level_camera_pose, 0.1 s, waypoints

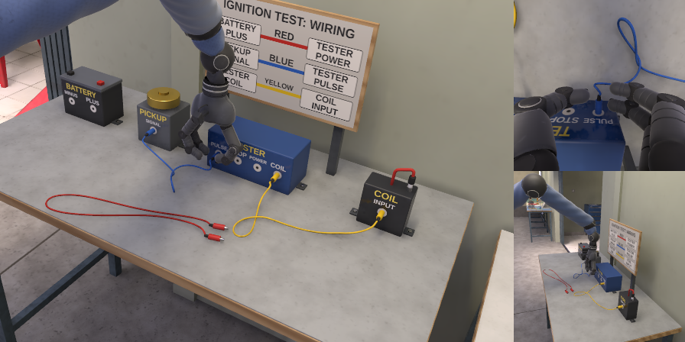R -59 721 1142, -3 100 -4, -87 0 48, 29, tips 0 -27 158, 15 25 160, -15 25 160. Base. Camera 778, 4 55 84, 100 -8 0
R485680535497600496413500548029t500500500i500500500m500500500 B500500500

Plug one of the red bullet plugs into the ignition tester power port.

R483674524499600496420501560033t500497500i500503500m500503500
